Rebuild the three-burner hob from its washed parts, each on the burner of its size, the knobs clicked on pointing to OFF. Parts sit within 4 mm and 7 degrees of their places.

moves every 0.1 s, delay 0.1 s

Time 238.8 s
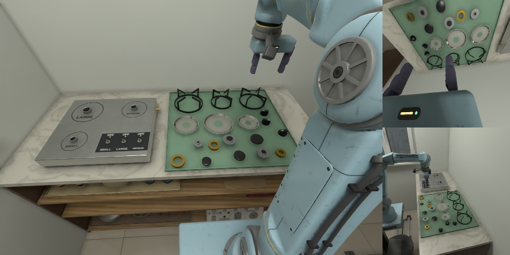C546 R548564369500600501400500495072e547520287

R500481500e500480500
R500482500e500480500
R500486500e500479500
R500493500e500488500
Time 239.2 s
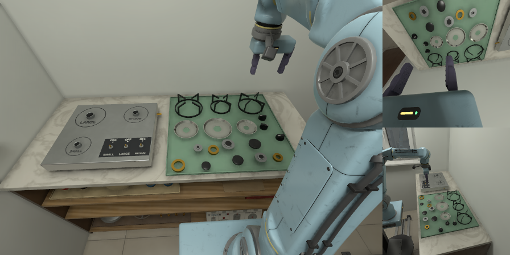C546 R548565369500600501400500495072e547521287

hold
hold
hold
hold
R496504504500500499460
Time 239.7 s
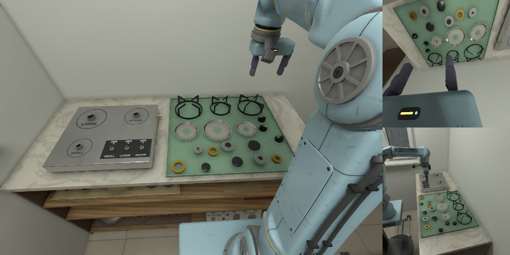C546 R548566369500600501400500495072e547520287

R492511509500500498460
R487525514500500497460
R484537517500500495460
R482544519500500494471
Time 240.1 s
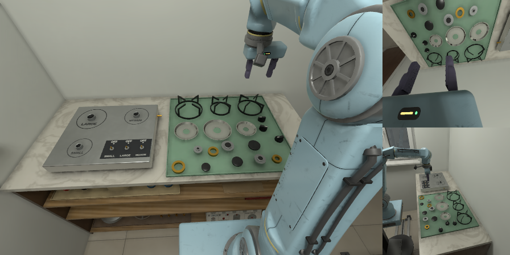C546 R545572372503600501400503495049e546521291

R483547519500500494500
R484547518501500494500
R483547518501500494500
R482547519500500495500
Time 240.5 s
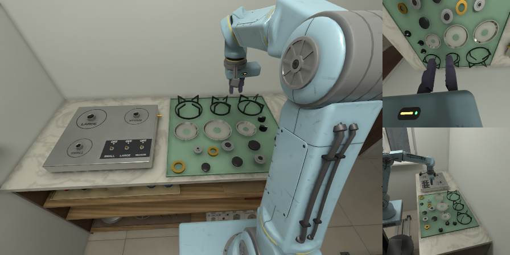C546 R537592381512599501401512495020e543524301

R483549519500500495500
R484548518501500494500
R484548517501500494500
R484548517501500495500
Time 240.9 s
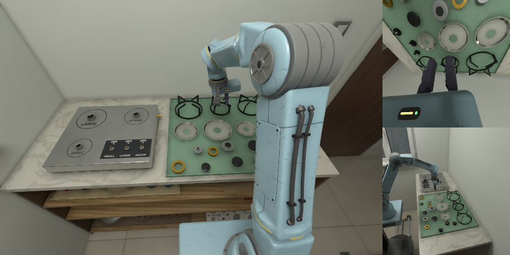C546 R530613389520598501402520495020e537531316

R484548518500500495500
R484547517500500495500
R484548517501500494500
R486547516501500495500
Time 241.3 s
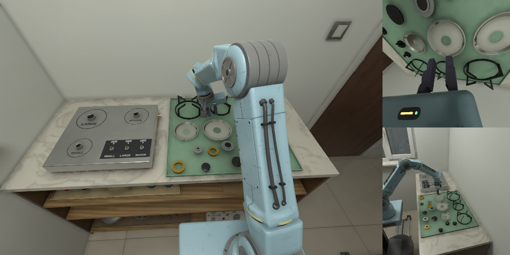C546 R523635397528596501404528495020e529543330

R487543514500500496500
R491534511
R493523507501500499500
R497512503
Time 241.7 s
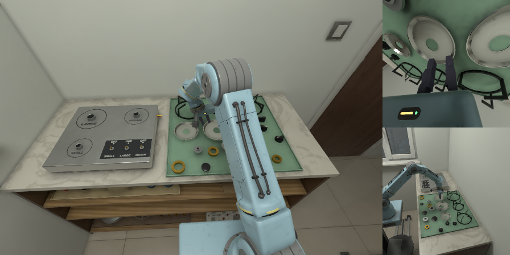C546 R517653403534594501406534495020e521556341

hold
hold
hold
R497506501
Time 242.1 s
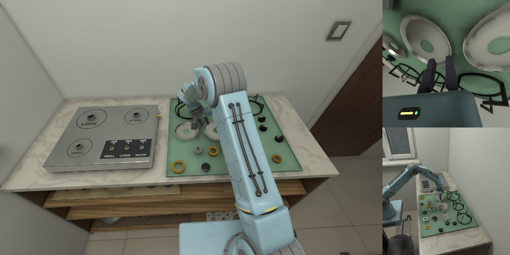C546 R516656404534594502406534495020e520558342

R495514502
R498521503
R502522502
R504518500
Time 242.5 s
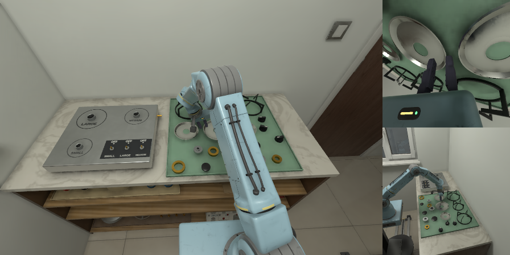C546 R515663405534594502406534495020e519562344

R504512500
R504506500
R504502501
hold
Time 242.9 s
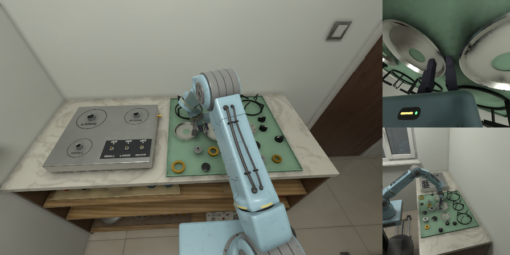C546 R517668405534594502406534495020e518565346

hold
R500500500500500500480
hold
hold
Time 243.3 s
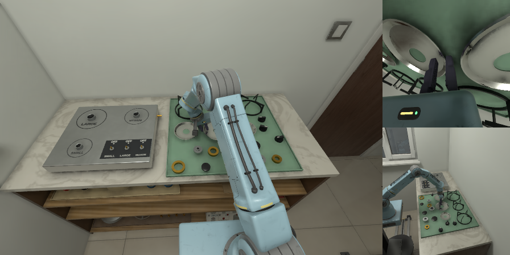C546 R517668405534594502406534495012e519565347

hold
hold
hold
hold
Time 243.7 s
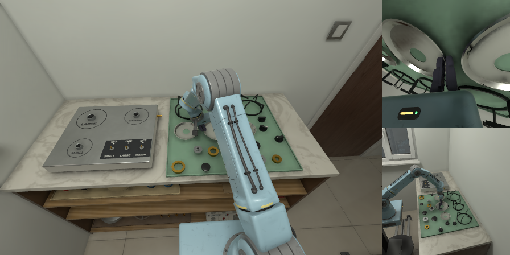C546 R517667405535594502406535496004e519565347

hold
R499499500500499496500
R500496500500499490500
R499495500500500486500
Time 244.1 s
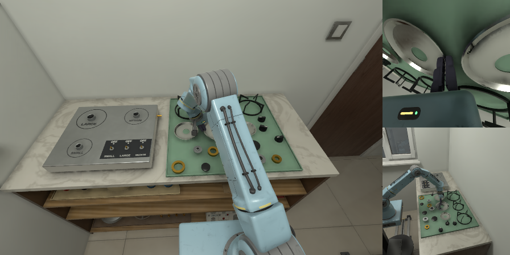C546 R517667405540592502408540495003e517565346

R500493500501500485500
R499491500501500485500
R499487500501499487500
R494482500500497492500
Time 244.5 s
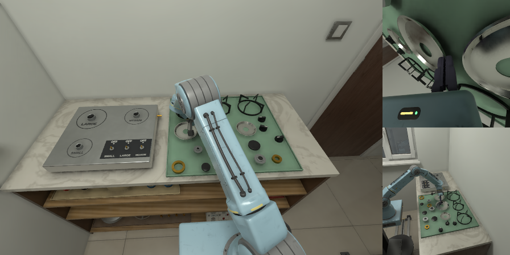C546 R517663405559581503419559496002e506569344

R487476499500494497500e495488490
R480476499500489499500e496484487
R476478499500484499500
R475482498500482500500
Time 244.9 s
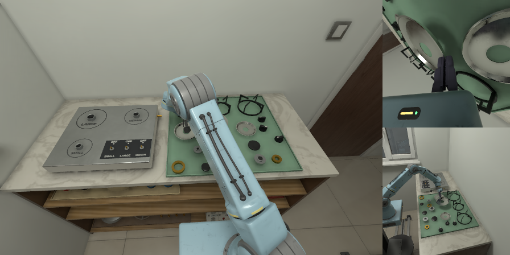C546 R510654404562578511423563486002e502565339

R475483498500482500500
R476485498500483500500
R476487498500483500500
R477487498500482500500
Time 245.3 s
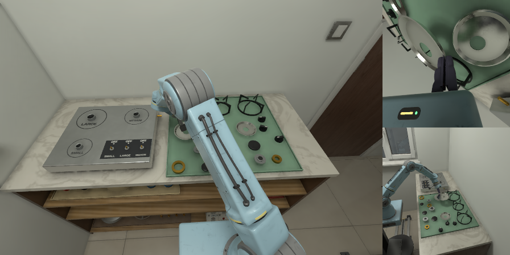C546 R498646403555578529431563463002e500557331

R476488498500482500500
R476488498500483500500
R476489498501483500500
R477489498501482500500
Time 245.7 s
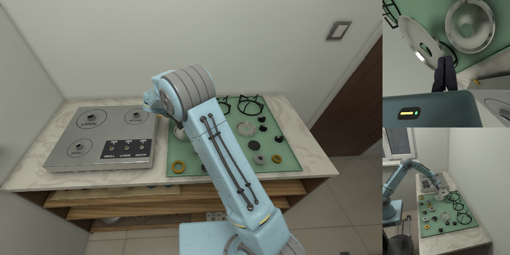C546 R488641402546578543444563446002e499552325

R477489499500482500500
R476490499500483500500
R476491498500483500500
R476490498500482500500
